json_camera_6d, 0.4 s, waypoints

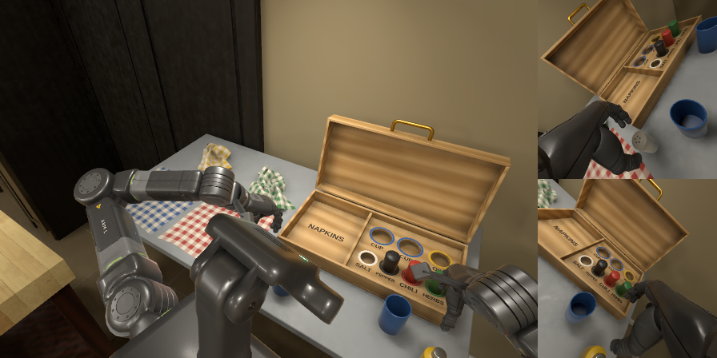R 353 250 606, 1 79 62, 44 -56 70, 74, tips 15 2 124, 23 91 126, 7 91 126, -10 41 66, -22 40 59. L -15 142 819, 1 79 62, -85 33 -41, 53, tips 15 -13 125, 24 -80 126, 6 -81 125, -10 -40 66, -22 -39 60. Base. Camera 724, -1 -79 -62
{"right": {"position": [0.353, 0.250, 0.606], "rotation": [-0.897, -0.263, 0.355, 0.441, -0.559, 0.702], "gripper": 0.074, "thumb": [0.015, 0.002, 0.124], "index": [0.023, 0.091, 0.126], "middle": [0.007, 0.091, 0.126], "ring": [-0.010, 0.041, 0.066], "little": [-0.022, 0.040, 0.059]}, "left": {"position": [-0.015, 0.142, 0.819], "rotation": [0.526, 0.523, -0.671, -0.850, 0.331, -0.409], "gripper": 0.053, "thumb": [0.015, -0.013, 0.125], "index": [0.024, -0.080, 0.126], "middle": [0.006, -0.081, 0.125], "ring": [-0.010, -0.040, 0.066], "little": [-0.022, -0.039, 0.060]}, "base": [0.000, 0.000, 0.000]}

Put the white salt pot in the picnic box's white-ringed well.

{"right": {"position": [0.353, 0.251, 0.606], "rotation": [-0.897, -0.263, 0.355, 0.441, -0.558, 0.703], "gripper": 0.074, "thumb": [0.015, 0.002, 0.124], "index": [0.023, 0.091, 0.126], "middle": [0.007, 0.091, 0.126], "ring": [-0.010, 0.041, 0.066], "little": [-0.021, 0.040, 0.059]}, "left": {"position": [-0.014, 0.179, 0.849], "rotation": [0.527, 0.522, -0.671, -0.850, 0.332, -0.409], "gripper": 0.054, "thumb": [0.015, -0.012, 0.125], "index": [0.024, -0.080, 0.126], "middle": [0.006, -0.082, 0.125], "ring": [-0.010, -0.040, 0.066], "little": [-0.021, -0.039, 0.060]}, "base": [0.000, 0.000, 0.000]}
